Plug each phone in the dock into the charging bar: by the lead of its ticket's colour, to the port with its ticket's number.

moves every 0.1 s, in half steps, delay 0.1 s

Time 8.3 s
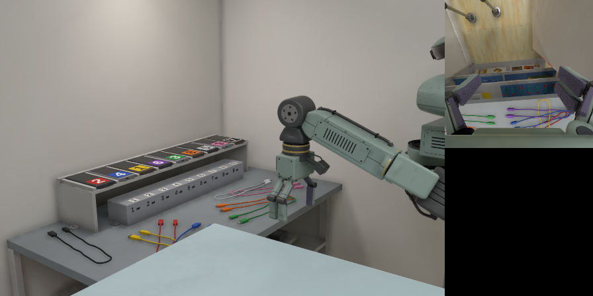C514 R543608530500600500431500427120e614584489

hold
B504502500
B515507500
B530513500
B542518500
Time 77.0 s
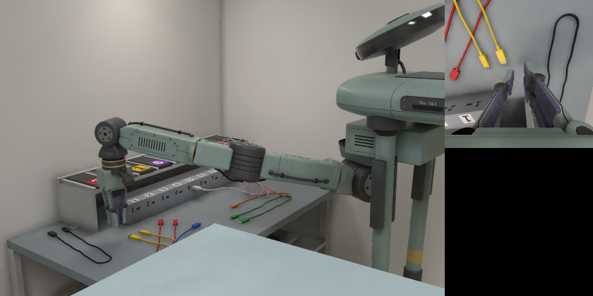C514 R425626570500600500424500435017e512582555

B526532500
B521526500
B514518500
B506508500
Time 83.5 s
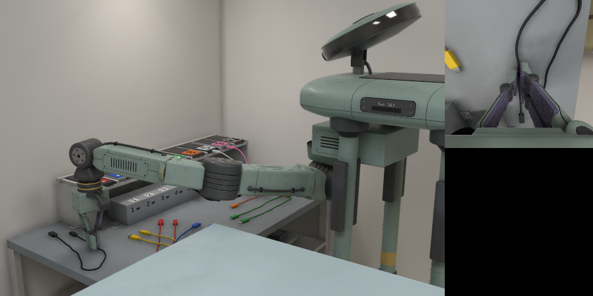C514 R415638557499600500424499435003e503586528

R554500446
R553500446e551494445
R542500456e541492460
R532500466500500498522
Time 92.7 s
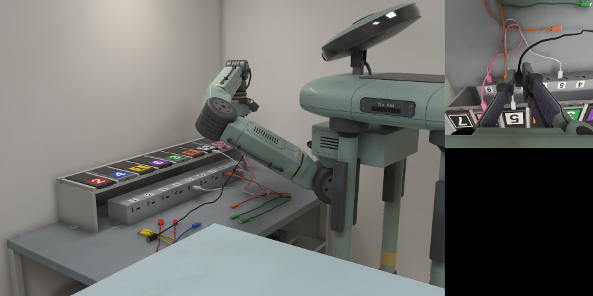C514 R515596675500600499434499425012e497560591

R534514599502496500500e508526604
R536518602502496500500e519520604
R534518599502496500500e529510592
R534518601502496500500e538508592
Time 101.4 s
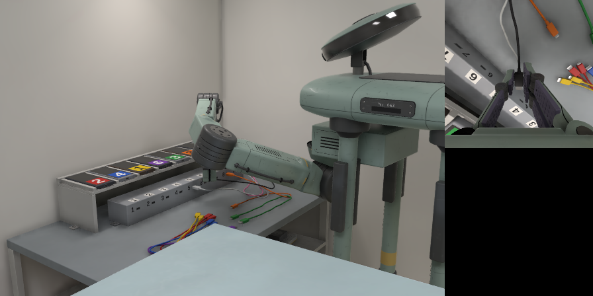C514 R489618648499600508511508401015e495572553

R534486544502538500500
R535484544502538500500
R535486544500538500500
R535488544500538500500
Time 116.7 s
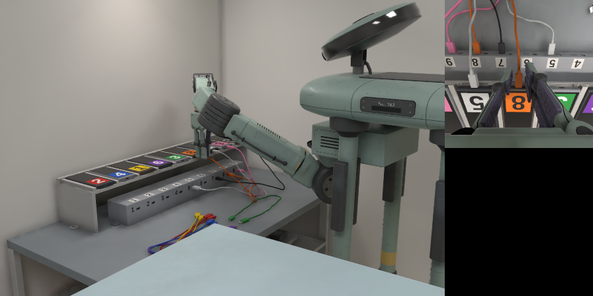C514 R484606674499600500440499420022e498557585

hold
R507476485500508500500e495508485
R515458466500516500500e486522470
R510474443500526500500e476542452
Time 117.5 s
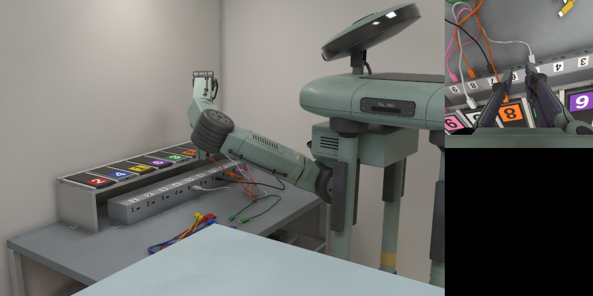C514 R484605654500600501417500444022e493568566

R491542427498538500500e506524426
R492542425498538500500e507532430
R491544427498538500500
R491542428498538500500e510542433
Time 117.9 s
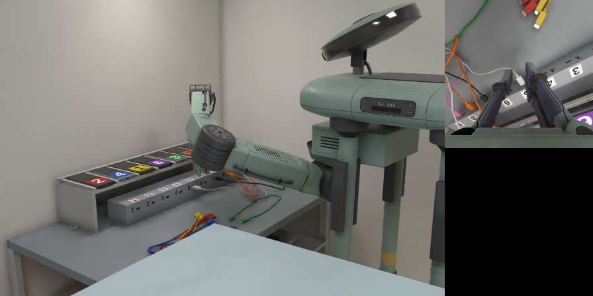C514 R482614637499600501404500471022e495576550

R491542427498538500500e526516428
R492544425498538500500e532512425
R493546427498536500500e526530434
R494548443500530500500e519540449
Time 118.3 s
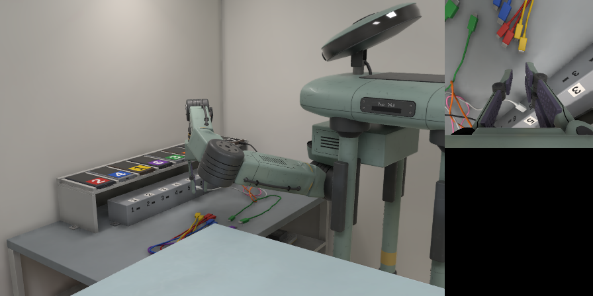C514 R481624621500600500400500499022e500581535

R496544462500522500500
R498528481498512500500
R499510494
hold
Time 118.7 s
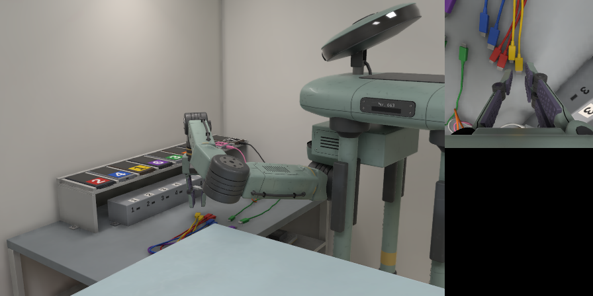C514 R480630616500600500400500509022e502586530

hold
Re504486499
Re513460497
Re521442496
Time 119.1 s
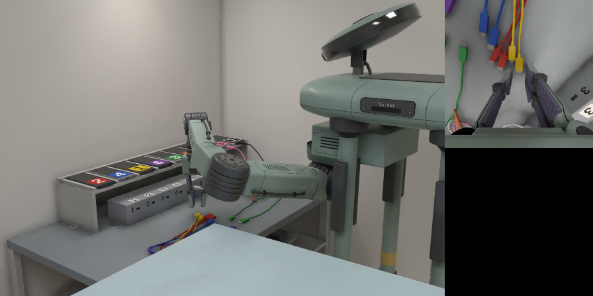C514 R480630616500600500400500509022e502585530

Re525436499
Re526438502
Re522450503
hold
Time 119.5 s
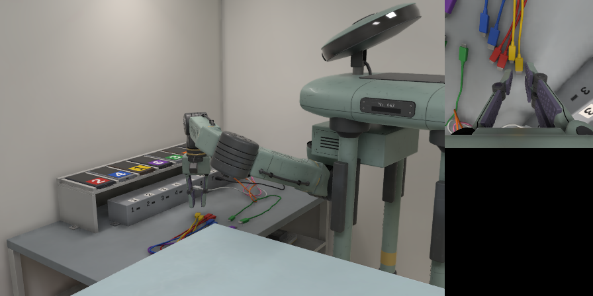C514 R480630616500600500400500509022e507572530

hold
R498504500
R499518504e488524499
R500536508e478546499
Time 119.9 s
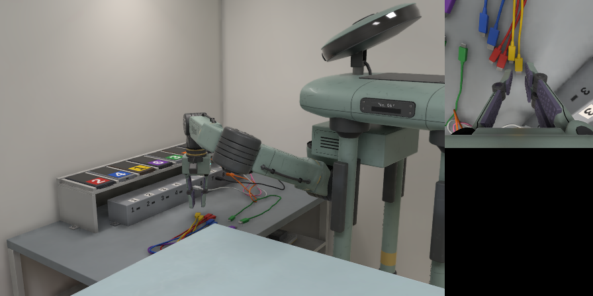C514 R480632616500600500400500509022e507571530

R501536506
R500526500
R499514487
R499506477
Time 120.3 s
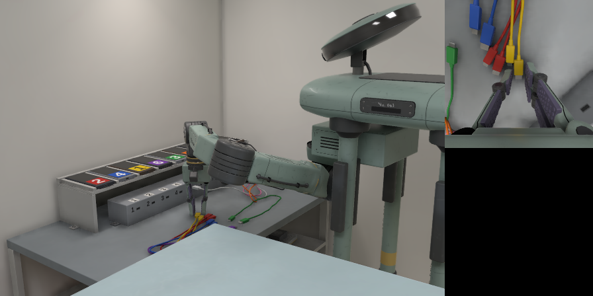C514 R480638616500600500400500509022e505576530

R498500473
R497498475
R499500485
hold
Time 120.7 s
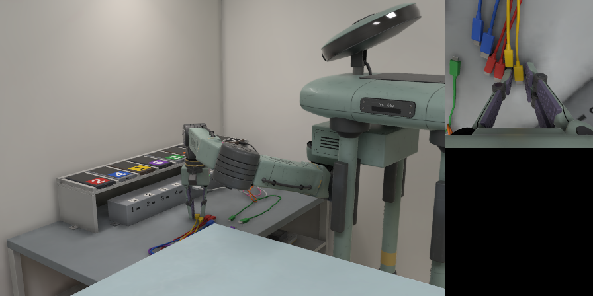C514 R479638611500600500400500509022e508577526

R500500500
hold
R500500498500498500500
R499500485500490500500
R499500475500484500500
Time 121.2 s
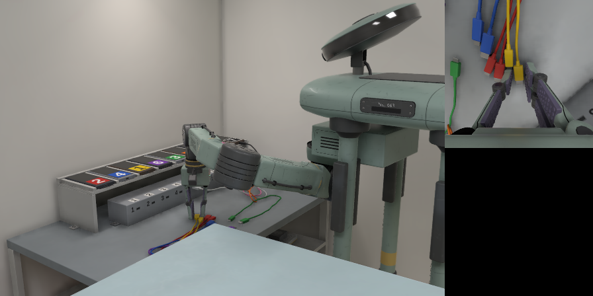C514 R479638611500600500400500507022e509578524

R500500482500488500500
hold
R500500500
R500500500500500500478
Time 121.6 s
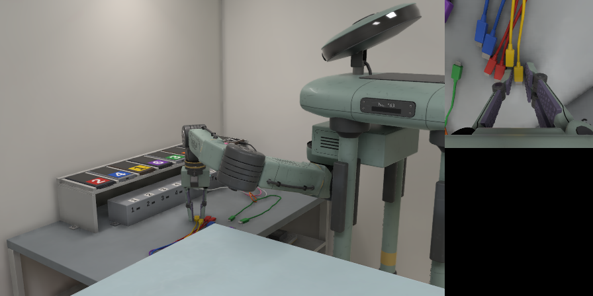C514 R479638607500600500400500500022e511577523

hold
hold
hold
hold
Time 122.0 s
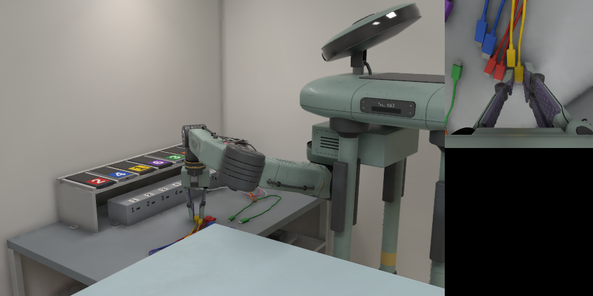C514 R479638607500600500400500500016e511578523

hold
hold
hold
R500500500500500500510
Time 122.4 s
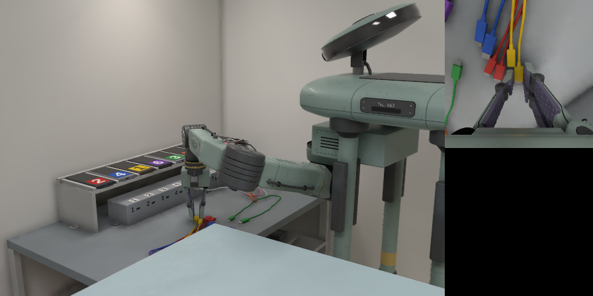C514 R479638607500600500400500500015e511578523

R500500500500500500508
hold
hold
hold
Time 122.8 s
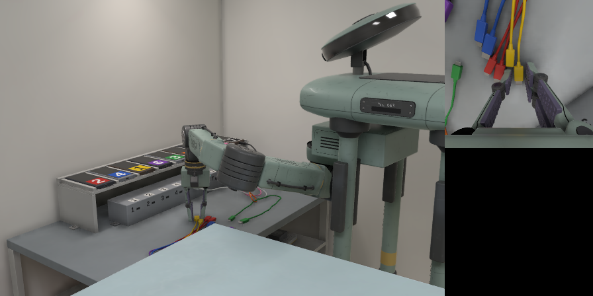C514 R479638607500600500400500500023e511578523

hold
R500484500
R500468500e506482501
R500462500e505480503
R500466498e505484503
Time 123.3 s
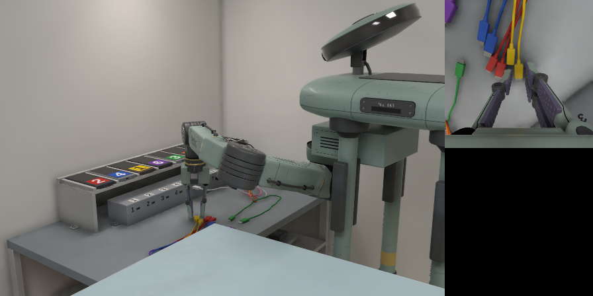C514 R479635608500600500400500500023e511576523

R500480500e504490501
hold
hold
hold
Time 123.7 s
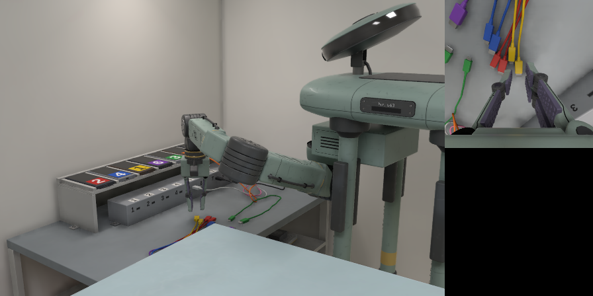C514 R479630607500600500400500500023e512573523

R499520504
R496538507500498498500
R497538505
R498528502
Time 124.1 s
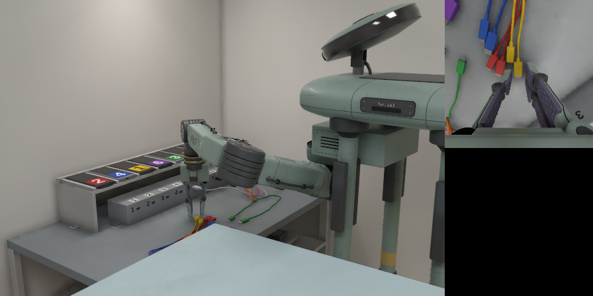C514 R479636608501600500400501500023e510577524

R488516499500496502500
R478504499500492500500e497496505
R475500495500490500500e499494504
R478500489500488500500e502496498
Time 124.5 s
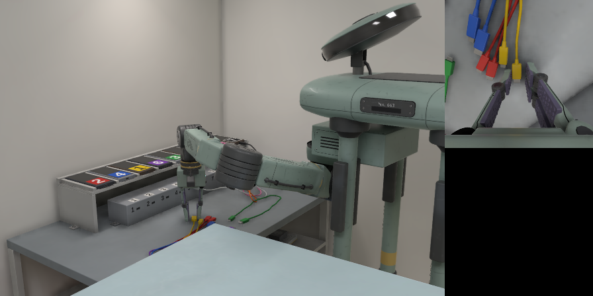C514 R475638608500600500400500495023e509577524

R487500483500488500500
R499500477500490500500
R503500484
hold
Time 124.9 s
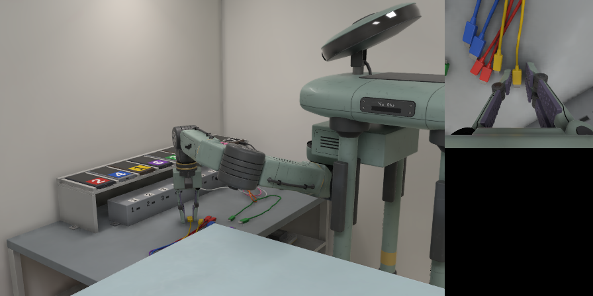C514 R474638604501600500401501488023e511577523

hold
R503500497
R504498493500502502477
hold
R500500498500500500500
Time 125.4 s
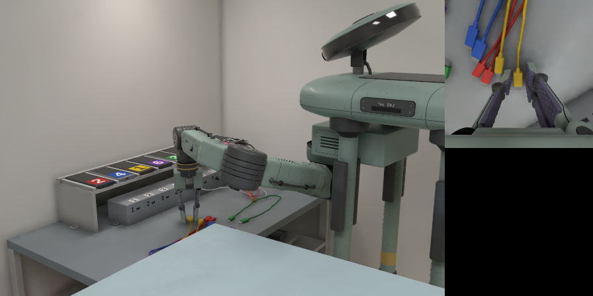C514 R474638603500600500401500488022e512577521

hold
hold
hold
hold
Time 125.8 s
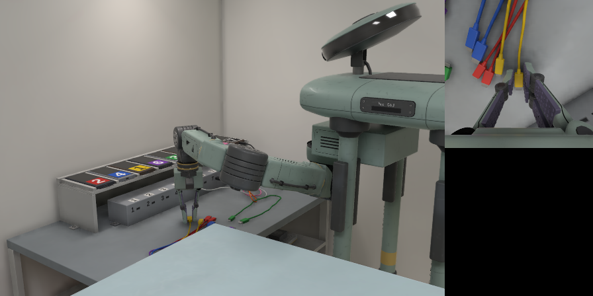C514 R474638603500600500401500488015e512577521

hold
R500472500500498500500
R496446499500494500500
R487440495500482500500e509468506
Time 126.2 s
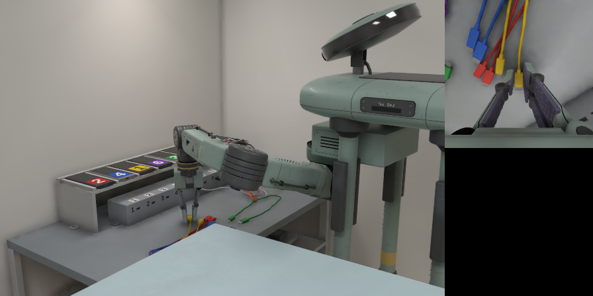C514 R474634603500600500401500487015e513575521

R475454491500470500500e501488506
R464468486500464500500e491512504
R454480484502464500500e491510504
R450490483502464500500e494496507
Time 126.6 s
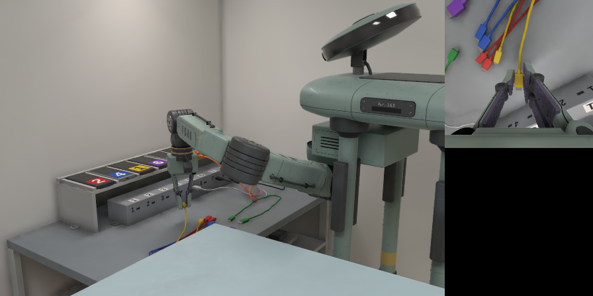C514 R469625601500600500405500468015e513574522

R451498481500464500500
R447502480500462502500
R446502482500462502500
R448504487500462502500
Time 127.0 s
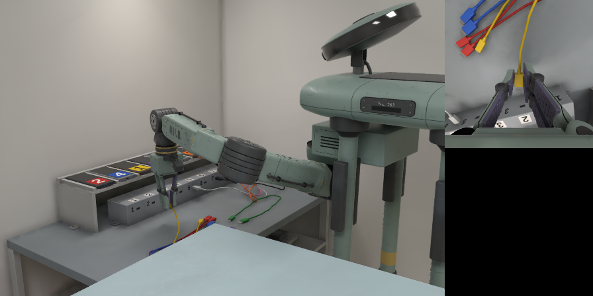C514 R458624597500600501417501444015e511574524

R448508493500466502500e488496518
R453516502500470502500e483500523
R463520510500478500500e481506522
R479516510500488500500
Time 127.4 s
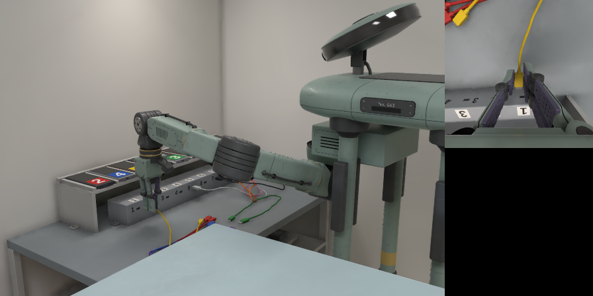C514 R447626596499600501435500424015e508573528

hold
R500500500
hold
R498500502
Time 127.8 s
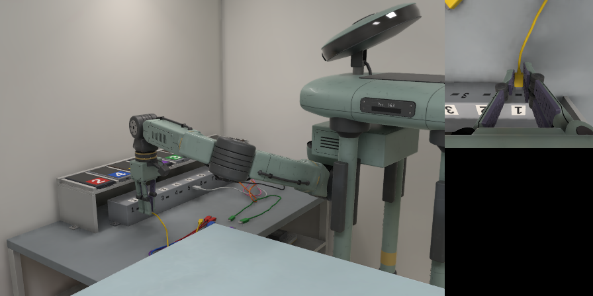C514 R444628597499600501439500421015e506574530

R492500507
R488500510500498500500
R488500510
R490500508
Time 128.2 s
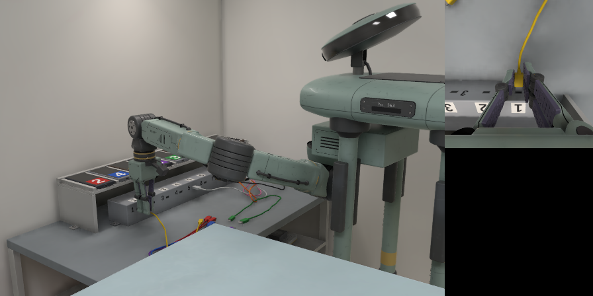C514 R442628598499600501440500420015e504575532

R490500510
R487500512502500502500
R485500511
R483500513
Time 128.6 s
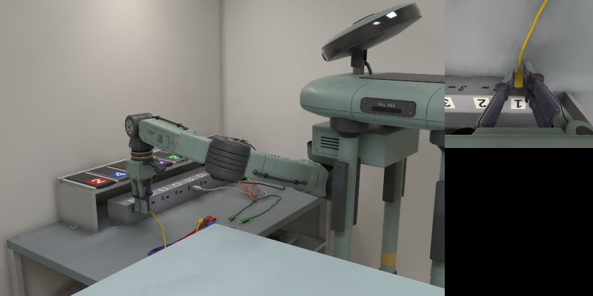C514 R440628600499600501440500420015e503575535

R488500510
hold
R495500503
R500500498
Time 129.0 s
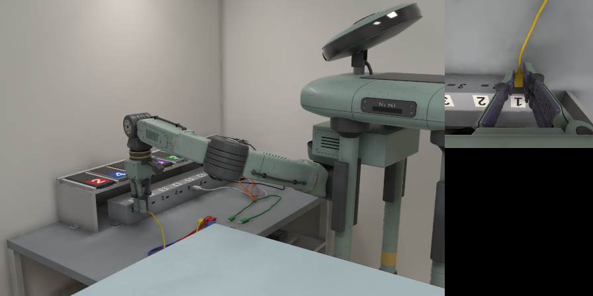C514 R440628600500600500440500420015e502575535

R502500498
hold
hold
R502500500500502500510
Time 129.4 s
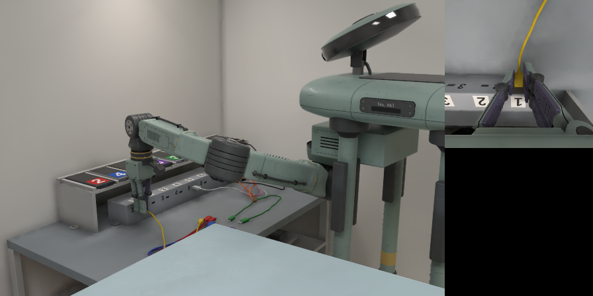C514 R440628600498600501440500420015e503576534

Re502492502
hold
hold
hold
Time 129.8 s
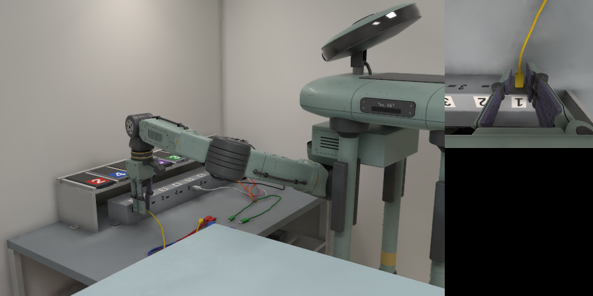C514 R440628600498600501439500421025e503574534

hold
R511480494500492500500
R525464489500482500500
R537466491500472500500
R545480499500466498500e512502480
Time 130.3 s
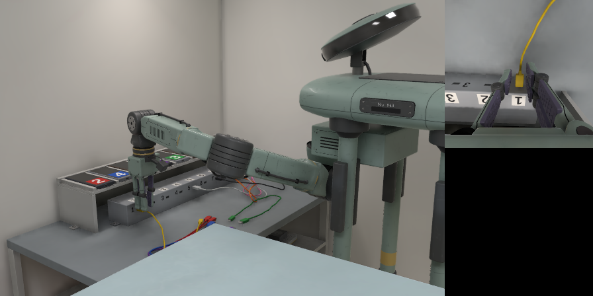C514 R444623599498600501447500415025e507571531

R550492505500464498500e510508480
R550500507500462498500e516494483
R549502509498462498500
R549504510500462498500e511500486
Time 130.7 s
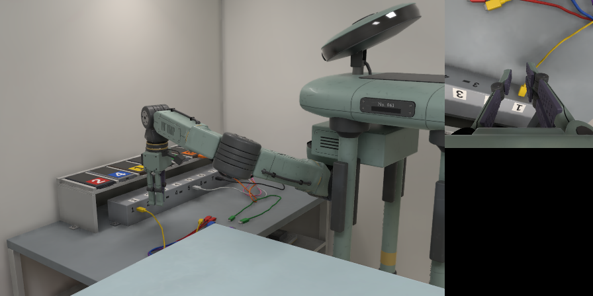C514 R455622600499600501473500404025e510570527

R551506509500462498500e508514481
R552506507500462498500e512506482
R549504509500462500500e515492487
R551504511500462500500e511500488
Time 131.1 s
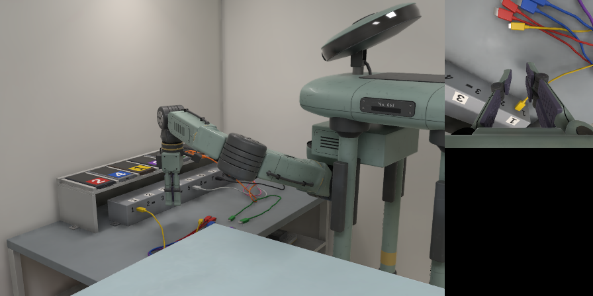C514 R464623601499600500497500400025e512571524

R549506509500462498500e503516488
R549506509500460498500
R549504509500462498500
R551504509500462498500e508502491
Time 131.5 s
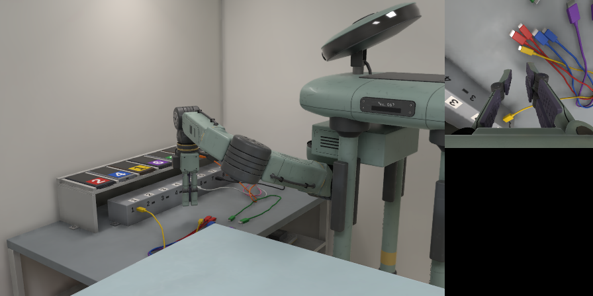C514 R475624603499600500527500404025e514572522

R549506509500462498500e499516494
R549506509500462498500
R551504509500462498500
R551504509500462500500e507496495
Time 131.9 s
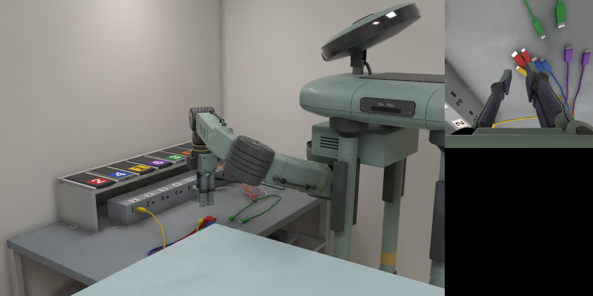C514 R487625605499600500553500415025e516572520

R549506509500462500500e499510496
R547506508500462498500e503502497
R549506509500460498500
R549510509500462498500
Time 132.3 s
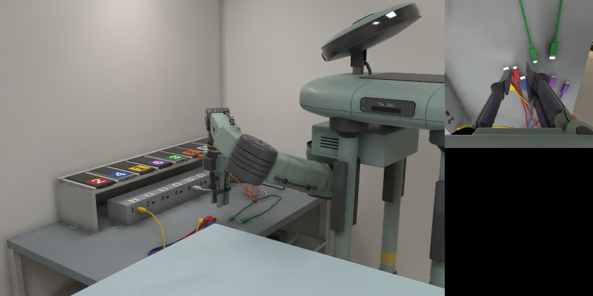C514 R499626607499600500578500437025e518570519

R541518507500470498500
R532524505500476498500
R518518504502486500500
hold
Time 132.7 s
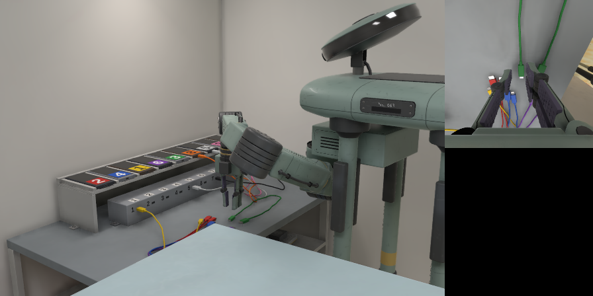C514 R507630609500600500589500455025e519568519

hold
hold
R500518500
R500536498498498498500
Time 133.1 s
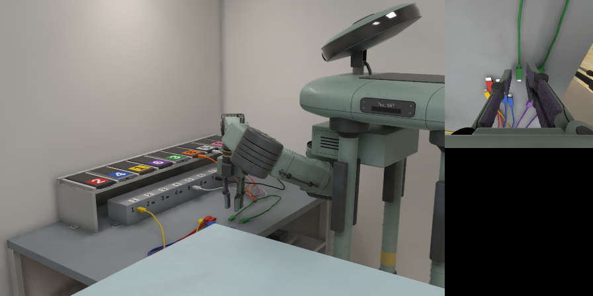C514 R508630609499600500590501456025e519568519

R498536498
R500526500500500500500
R500512500
hold
